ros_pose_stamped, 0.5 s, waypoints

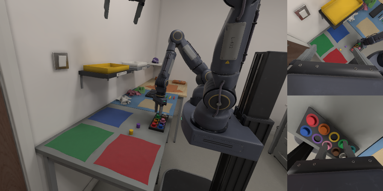R 342 -102 77, 0 0 -100, 70 -71 1, 46. L 477 245 605, 40 -40 -82, -70 -71 0, 110. Base. Camera 201 780 480, 27 -91 -31, -95 -31 8
right_pose: {position: {x: 0.3422, y: -0.1025, z: 0.0775}, orientation: {x: 0.926, y: 0.379, z: 0.001, w: 0.003}}
right_gripper: {position: 0.0456}
left_pose: {position: {x: 0.4767, y: 0.2448, z: 0.6054}, orientation: {x: 0.882, y: -0.363, z: 0.277, w: 0.115}}
left_gripper: {position: 0.1100}
base: {forward: 0.0000, left: 0.0000, turn_left: 0.000}

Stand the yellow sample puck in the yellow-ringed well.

right_pose: {position: {x: 0.4325, y: 0.0780, z: 0.0758}, orientation: {x: 0.924, y: 0.382, z: 0.002, w: -0.001}}
left_pose: {position: {x: 0.4766, y: 0.2448, z: 0.6055}, orientation: {x: 0.882, y: -0.363, z: 0.277, w: 0.115}}
